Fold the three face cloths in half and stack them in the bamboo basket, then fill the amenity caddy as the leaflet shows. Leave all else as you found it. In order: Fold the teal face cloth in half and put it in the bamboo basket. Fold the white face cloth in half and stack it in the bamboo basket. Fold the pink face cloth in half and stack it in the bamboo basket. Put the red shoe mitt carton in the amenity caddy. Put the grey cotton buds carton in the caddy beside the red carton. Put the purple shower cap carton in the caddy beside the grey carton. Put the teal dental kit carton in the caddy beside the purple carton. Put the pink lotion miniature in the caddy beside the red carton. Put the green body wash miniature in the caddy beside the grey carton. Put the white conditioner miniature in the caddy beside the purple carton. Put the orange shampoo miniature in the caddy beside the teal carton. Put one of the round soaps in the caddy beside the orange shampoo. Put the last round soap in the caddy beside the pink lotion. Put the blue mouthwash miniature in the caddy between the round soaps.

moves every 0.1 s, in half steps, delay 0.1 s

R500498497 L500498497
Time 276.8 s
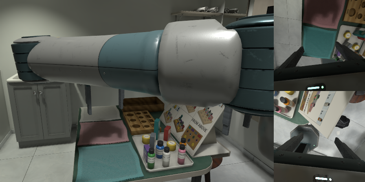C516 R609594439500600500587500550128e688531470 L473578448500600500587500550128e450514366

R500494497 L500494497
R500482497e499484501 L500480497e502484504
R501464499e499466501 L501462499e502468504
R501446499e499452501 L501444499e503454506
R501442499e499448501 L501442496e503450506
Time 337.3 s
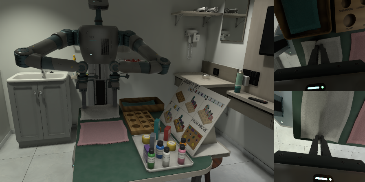C516 R422616558500600500522500403010e338535553 L470616569500600500522500402008e550551597

R500432503 L499430501
R500430503 L499430501
R500432503e501454490 L500432500
R501430501 L500432503
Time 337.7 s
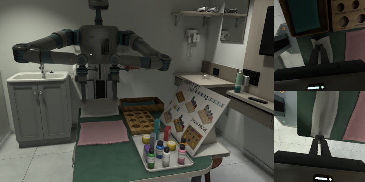C516 R421604559500600500522500403010e337528552 L470604569500600500522500402008e551545594

R504430504 L502432504
R507430507 L506432508
R510434512 L512432511e514440491
R516436515 L516434515e524426495
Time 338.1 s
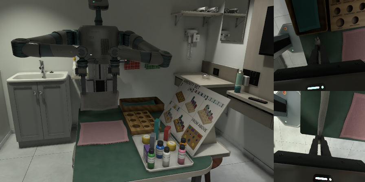C516 R422592559500600500522500403010e338521550 L471592570500600500522500402008e552537592

R525442521 L525442521e531432505
R533450526 L533452526
R543464533 L543466533
R551478537 L551476537
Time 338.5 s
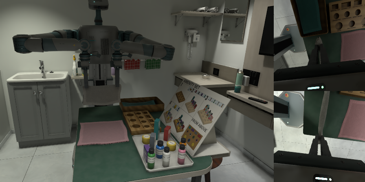C516 R428584563500600500522500403010e345516548 L476584574500600500522500402008e558528594

R555486538 L556486539
R556490539 L556490539
R556492537 L556492539
R556494537 L558492538
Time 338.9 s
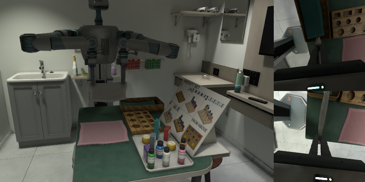C516 R437582569499600500522500403010e357515546 L486582580500600500522500402008e567526602

R556496537 L558494538500498500500
R558496538499498499497 L558496538
R558496538499498499497 L556496537
R556496537 L556496537501500499500
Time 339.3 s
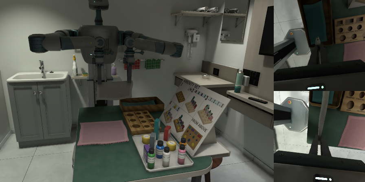C516 R448581575500600499523500403010e369515545 L496581586500600500523500403008e576525613

R556496537501500499500 L556496537
R556498537 L556496537
R556498537 L556496537
R556498537 L555498538
